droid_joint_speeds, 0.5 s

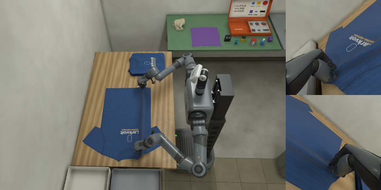R joints -7 69 -8 138 38 -69 49, 476 -294 69, 1 0 -100, 100 1 1, 0, tips 16 36 124, 24 50 125, 6 50 125, -13 47 121. L joints -6 80 -11 139 40 -63 57, 474 290 68, 0 0 -100, -100 0 0, 1, tips 17 -34 125, 24 -50 125, 6 -52 126, -13 -48 121. Torso joints 578. Base. Camera 347 994 1758, 6 -58 -81, -100 -3 -5

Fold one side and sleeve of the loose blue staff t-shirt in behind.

[0.39, 0.05, -0.03, -0.13, 0.27, -0.16, -0.04, 1.00, 0.000, 0.000, 0.000, 0.000, 0.000, 0.000, 0.000, 0.000, 0.000, 0.000, 0.000, 0.000, 0.41, 0.02, -0.06, -0.13, 0.30, -0.16, -0.09, 1.00, 0.000, 0.000, 0.000, 0.000, 0.000, 0.000, 0.000, 0.000, 0.000, 0.000, 0.000, 0.000, 0.000, 0.000, 0.000, 0.000]
